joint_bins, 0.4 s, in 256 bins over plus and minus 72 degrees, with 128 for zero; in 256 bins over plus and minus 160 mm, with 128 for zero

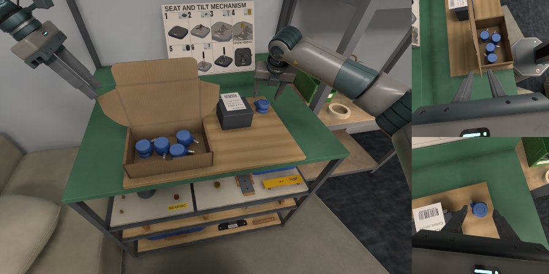R joints 79 37 -70 87 -121 91 60, 777 -277 104, 38 -11 -92, -27 -96 0, 72. L joints 108 57 -93 95 -62 83 -43, 617 291 252, 6 -42 -91, -99 -14 0, 39. Torso joints 618. Base. Camera 136 -3 549, 69 -3 -73, -5 -100 0

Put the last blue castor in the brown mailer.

124 126 126 122 125 121 126 143 128 128 128 128 128 128 128 77 128 128 128 128
